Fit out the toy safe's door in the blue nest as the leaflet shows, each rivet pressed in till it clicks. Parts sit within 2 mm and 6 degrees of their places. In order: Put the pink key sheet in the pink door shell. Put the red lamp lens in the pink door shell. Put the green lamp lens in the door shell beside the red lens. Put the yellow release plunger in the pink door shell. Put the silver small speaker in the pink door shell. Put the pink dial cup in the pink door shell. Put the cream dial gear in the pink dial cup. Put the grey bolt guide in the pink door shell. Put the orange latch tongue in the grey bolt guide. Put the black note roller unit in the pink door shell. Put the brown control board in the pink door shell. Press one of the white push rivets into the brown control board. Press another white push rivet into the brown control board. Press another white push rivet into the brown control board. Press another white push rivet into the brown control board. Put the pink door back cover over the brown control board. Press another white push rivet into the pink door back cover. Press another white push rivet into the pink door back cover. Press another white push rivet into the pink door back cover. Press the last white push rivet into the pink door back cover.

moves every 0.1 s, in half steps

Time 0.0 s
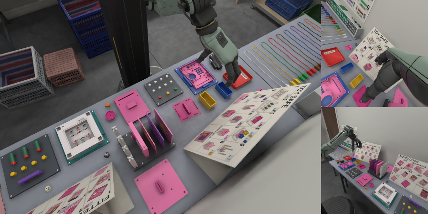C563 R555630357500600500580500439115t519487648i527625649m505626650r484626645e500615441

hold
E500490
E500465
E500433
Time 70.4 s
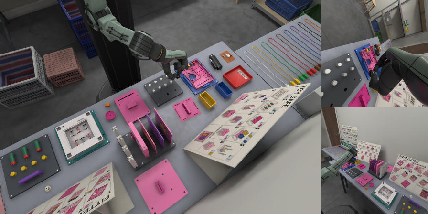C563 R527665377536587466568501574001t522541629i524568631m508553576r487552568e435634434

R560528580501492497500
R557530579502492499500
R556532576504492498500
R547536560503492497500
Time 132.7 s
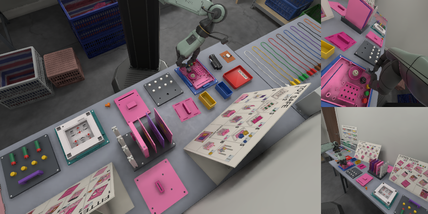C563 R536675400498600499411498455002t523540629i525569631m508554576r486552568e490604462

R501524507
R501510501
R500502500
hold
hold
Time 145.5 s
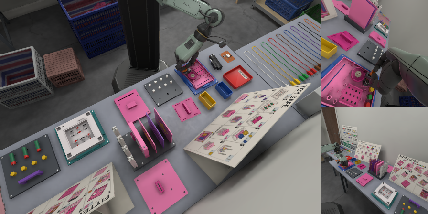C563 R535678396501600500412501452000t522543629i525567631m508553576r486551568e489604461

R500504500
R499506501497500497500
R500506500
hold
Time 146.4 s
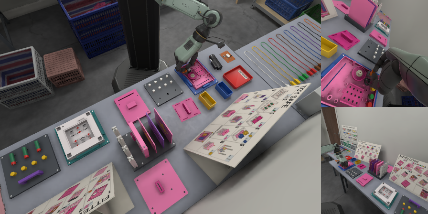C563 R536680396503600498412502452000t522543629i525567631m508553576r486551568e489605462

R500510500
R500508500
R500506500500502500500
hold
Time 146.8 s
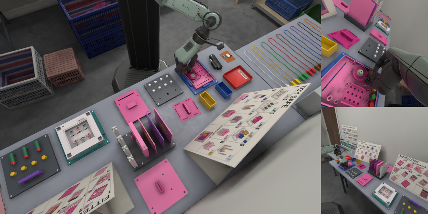C563 R536682396503600498412502453000t522543629i525567631m508553576r486551568e489604461

hold
Rt501505498i501495498r500501500
Rt500502499i500498499r500501500
Rt500499500i500501500r500499500
Rr500499500
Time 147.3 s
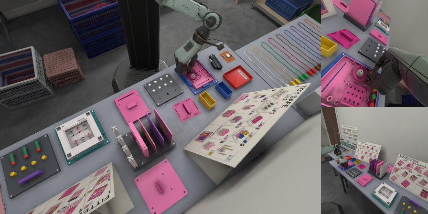C563 R536682396503600498412502453000t522542629i525567631m508553576r486551568e489604461

Rt500498500i500502500
Rt500497500i499504500m500499503r500499502
Rt500495500i499507500m500500507r500499506
Rt500497500m500498509r500498507
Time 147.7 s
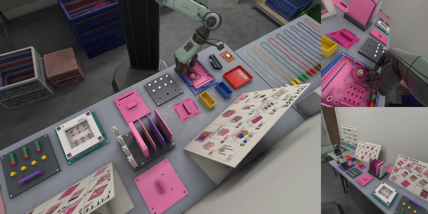C563 R536682396503600498412502453005t522539629i524573631m509553581r486549572e489604461

Rm499499508r500499507
Rm499500506r500499506
Rm500501504r500500504
R500496500
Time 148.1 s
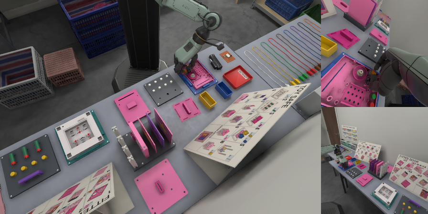C563 R536682396503600498412502453007t522538629i524575631m508552588r487548579e489604461

R500492500r500500501
R499488501
R499482501
R499474501
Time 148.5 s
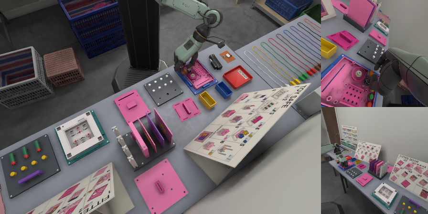C563 R535679396503600498412502453007t522538629i524575631m508552589r487548579e488605462

R498470504
R495468510
R492470512
R494484508
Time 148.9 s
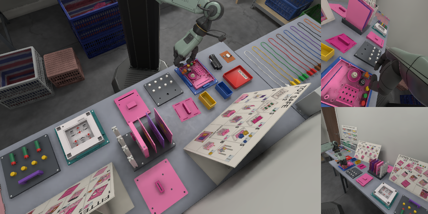C563 R534672398503600498412502453007t522538629i524575631m508552589r487548579e486605463

R499496501
hold
hold
R504500502500494500500t501498500i500502500
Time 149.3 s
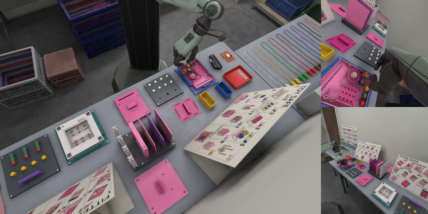C563 R535672398503600499412502453007t522538629i524575631m508552589r487548579e486605463

R506500503500486500500t500495500i499505500
R510500505500478500500t500492500i499508500
R513500505500472500500t500490500i499510500
R515502505499468501500t500491501i499509499
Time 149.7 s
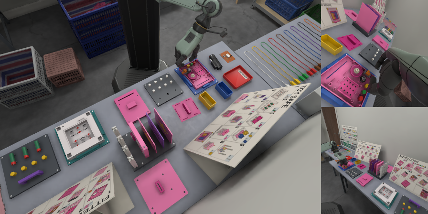C563 R537672399502600499422501437021t522528629i523585631m508552589r487548579e484606466

R518502505500466500500t500494500
R518500505500466500500
R517500506500464500500i500501500
R518500508499464499500
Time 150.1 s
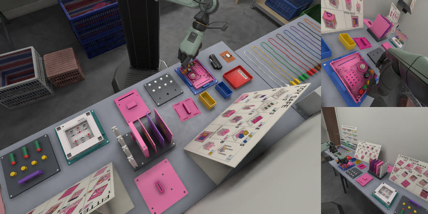C563 R541672400502600500442501418027t522524629i522589630m508552589r487548579e480607469

R518502508499466499500
R517502506500466500500
R517502506500464500500
R517502506499464499500
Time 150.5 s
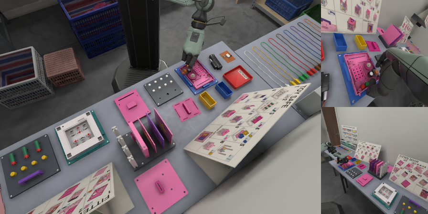C563 R545673402501600500467500406027t522524629i522589630m508552589r487548579e475608471

R518500505499466499500
R517500506501466499500
R518500508501464499500
R517502506500464500500
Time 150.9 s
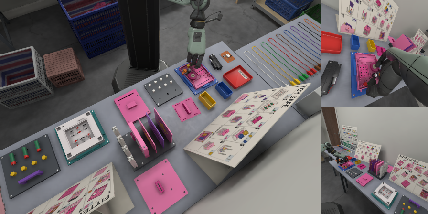C563 R549673403501600501494501400027t522524629i522589630m508552589r487548579e471608474

R518502505499466499500
R518500505499466499500
R517500506500466500500
R517502506500464500500
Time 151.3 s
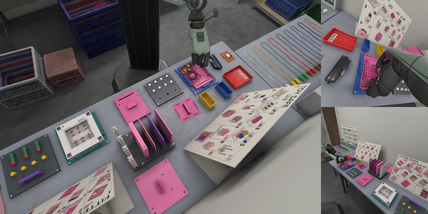C563 R553673405500600501521501402027t522524629i522589630m508552589r487548579e468608475

R517502506500464497500
R517500506500466497500
R518500505500466500500
R518500505500464500500
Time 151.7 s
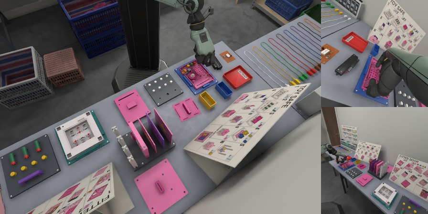C563 R557673406500600501547501412027t522524629i522589630m508552589r487548579e467608476

R518500505499464499500
R517500506499466499500
R517502506501466499500
R518502505501464499500
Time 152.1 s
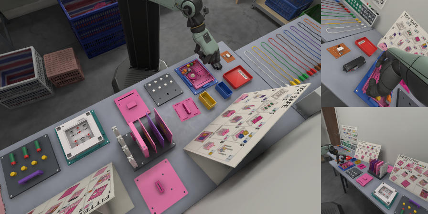C563 R561674407500600501570500428027t522524629i522589630m508552589r487548579e467608475

R518500505500464500500
R517500506500466500500
R517502506500466500500
R517502506500464500500
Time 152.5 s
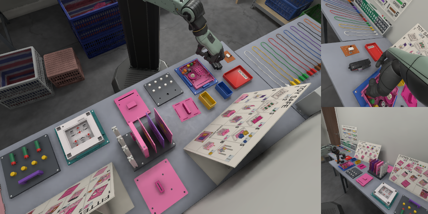C563 R565674408500600500586500450027t522524629i522589630m508552589r487548579e470608473

R520500507501464499500
R517500506501466499500
R518500505500466500500
R518502505500464500500
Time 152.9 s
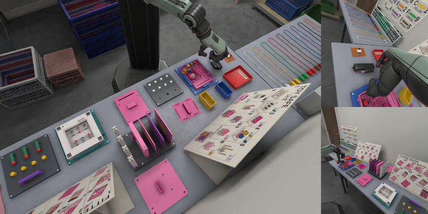C563 R570674410500600500597500475027t522524629i522589630m508552589r487548579e474608469

R517500506500464500500
R517500506501466499500
R518500505501466499500
R517502506500464500500
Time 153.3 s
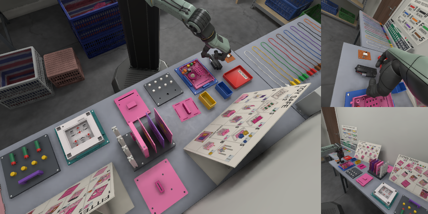C563 R574674411500600500600500503027t522524629i522589630m508552589r487548579e480607464

R517502506500464500500
R518502505500466500500
R518502505500466500500
R515504505501470499500
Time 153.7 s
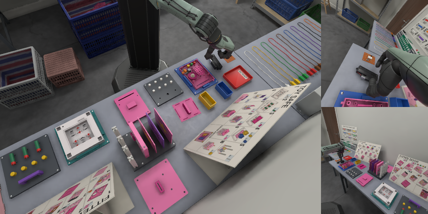C563 R578675412500600500596500530027t522524629i522589630m508552589r487548579e487604457

R513506505501476499500
R508508503501484501500
R504510502501490501500
R501508501500496500500
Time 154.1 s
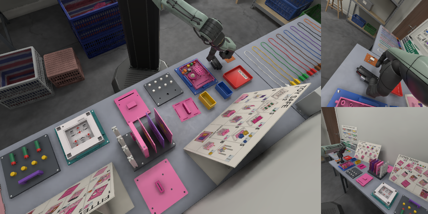C563 R579677413500600500592500540027t522524629i522589630m508552589r487548579e491602453

hold
hold
hold
R499508499500502500500
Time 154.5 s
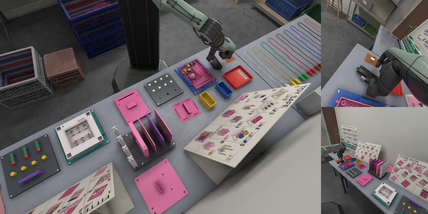C563 R579678413500600500592500540027t522524629i522589630m508552589r487548579e491602453

R499518499500504500500
R499526499500504500500
R499528499500504500500
R497526500
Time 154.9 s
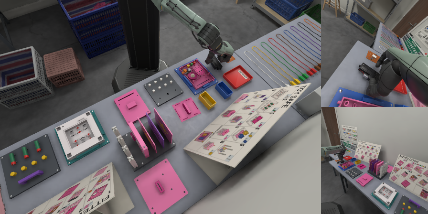C563 R579683413500600501593500537027t522524629i522589630m508552589r487548579e492602452

R499522501
R500516500
R500510500
hold
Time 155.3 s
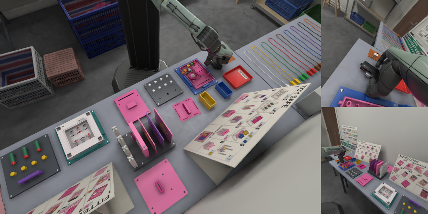C563 R579687413500600500593500537027t522524629i522589630m508552589r487548579e493602452

R500502500
hold
hold
Rt500502500i500499501
Rt500505500i500496501
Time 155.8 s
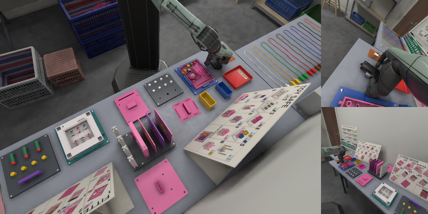C563 R579687413500600500593500537026t522525629i522588630m508552589r487548579e493602452

Ri500495500
Rt500504500i500495500
Rt500499500i500499500
Rt500501499i500497499r500500499
Rt501504498i501495497m500500496r500500497
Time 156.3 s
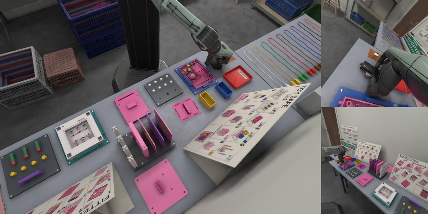C563 R579687413500600500593500537022t522528629i522584631m508552589r487548579e493602452

Rt501506498i501493497r500500496
Rm500500496
Rt500507499i501493499m500500496r500500497
Rm500500496r500500497
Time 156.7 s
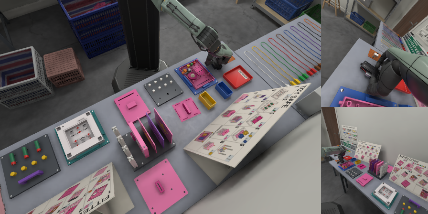C563 R579687413500600500593500537020t522528629i523583630m508553583r487548575e493602452

Rt500507498m500500496r500500497
Rm500500496r500501497
R500498500m500500496r500501497
R500488500
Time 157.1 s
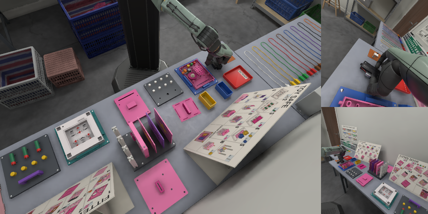C563 R579686413500600500593500537020t522529629i523583630m508553578r487549571e492602452

R499476499m500501498r500501497
R497460494500506500500
R493448490500514500500
R487454482500524500500m500501499r500502499
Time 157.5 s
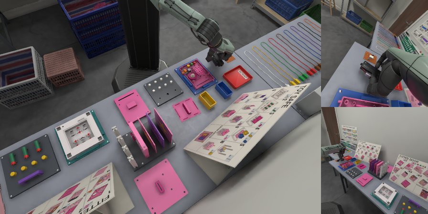C563 R578677411500600500595500530020t522529629i523583630m508554577r486550568e489603454

R481466474500532500500
R480478472500536500500
R482486471500536500500
R482490471500536500500
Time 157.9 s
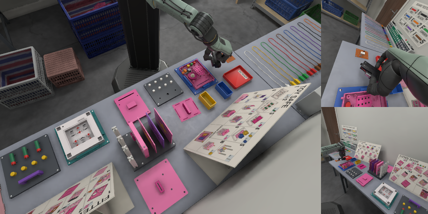C563 R573672405500600500600500503021t522529629i523583630m508554576r486552568e483605459

R480492472500536500500
R481494474499536501500
R481496474499536501500
R483496472497536500500
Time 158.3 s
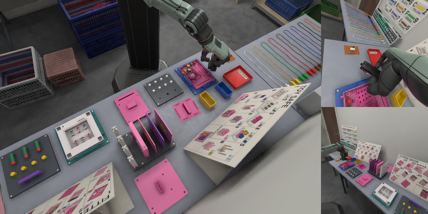C563 R569671399500600500597500474021t522529629i523583630m508554576r486552568e479606462

R482498471499536501500
R482498471500536500500
R480498472500536500500
R480498472499536501500
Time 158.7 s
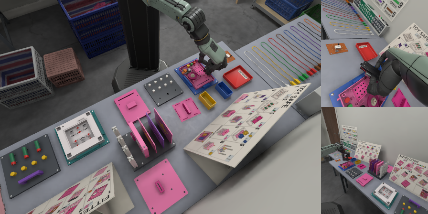C563 R564671392500600501586500448021t522529629i523583630m508554576r486552568e477607465

R481498474499536501500
R481500474499536501500
R482502471497536500500
R482504471497536500500
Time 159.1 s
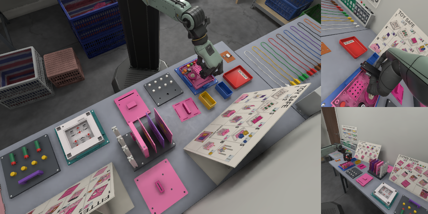C563 R560671386501600500568499426021t522529629i523583630m508554576r486552568e476607466

R481506474499534501500
R485510478500528503500
R489516483499522501500
R493520490499514501500
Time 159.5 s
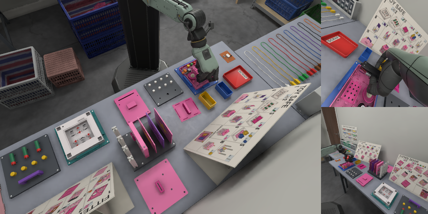C563 R557674381500600500551500414021t522529629i523583630m508554576r486552568e477607465

R497520497
R500512500
hold
hold
hold
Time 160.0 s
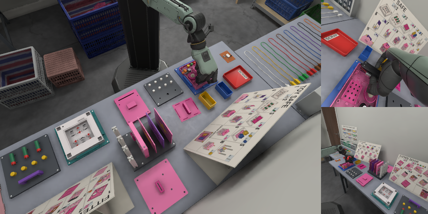C563 R557676381499600500551500414021t522529629i523583630m508554576r486552568e477607465

R499502501501500499500
R499506501503500497500
R499514501
R500518500501498499500
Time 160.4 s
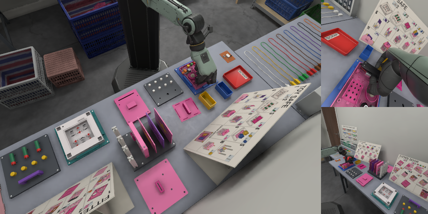C563 R557678381501600501551501414021t522529629i523583630m508554576r486552568e477607465

R501518501
R500516500
R500514500
R500510500
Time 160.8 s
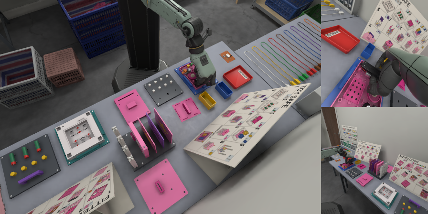C563 R557682381501600501551501414021t522529629i523583630m508554576r486552568e477607464

R500508500
R500506500
hold
R500500500
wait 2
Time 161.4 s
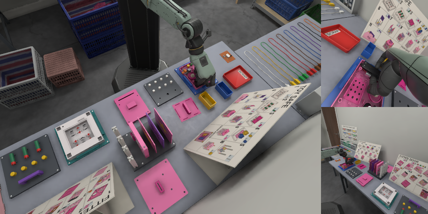C563 R557683381501600501551501414021t522529629i523583631m508554576r486552568e478607464

Rt501504499i501496499
Rt500500501i500499500
Rt500499500i500501500
hold
Rt500499499i500501499
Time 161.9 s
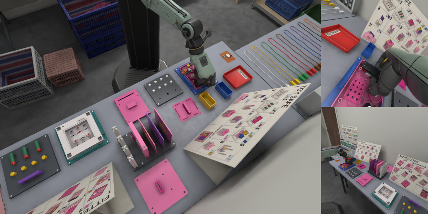C563 R557683381501600501551501414023t522528629i523585631m508554576r486552568e478607464

Rt500498500i500501500
Rt499496500i499503500
Rt500497500
Rt500499500m500499503r500499502
